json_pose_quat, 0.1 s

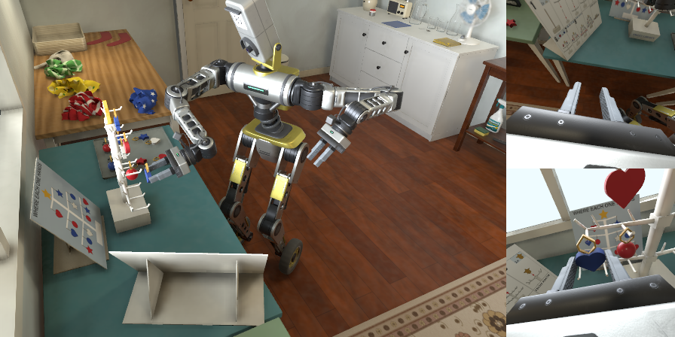R 650 -78 278, 82 -52 -26, -54 -84 0, 52. L 321 364 317, 59 -37 -72, -58 -81 -5, 36. Base. Camera 1339 730 1026, -70 -42 -58, -53 85 2
{"right": {"position": [0.650, -0.078, 0.278], "rotation": [0.171, 0.761, -0.221, 0.585], "gripper": 0.052}, "left": {"position": [0.321, 0.364, 0.317], "rotation": [0.092, 0.880, -0.290, 0.365], "gripper": 0.036}, "base": [0.000, 0.000, 0.000]}

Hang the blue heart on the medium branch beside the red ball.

{"right": {"position": [0.664, -0.087, 0.273], "rotation": [0.170, 0.764, -0.222, 0.582], "gripper": 0.046}}
